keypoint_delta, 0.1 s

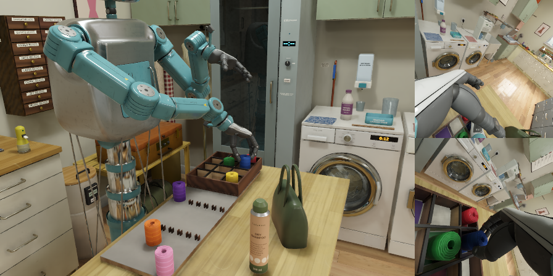R 130 458 1165, 15 95 -28, 94 -5 33, 32, tips 15 22 124, 21 69 125, 4 69 125. L 108 157 1250, 34 45 -83, -79 -35 -51, 96, tips 15 12 123, 21 -106 124, 4 -106 125. Base. Camera 551, -1 31 95, 100 2 0

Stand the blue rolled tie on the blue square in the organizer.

R499516500515499506488500496t501514497i499491498m500497499 L500500500 B500500500
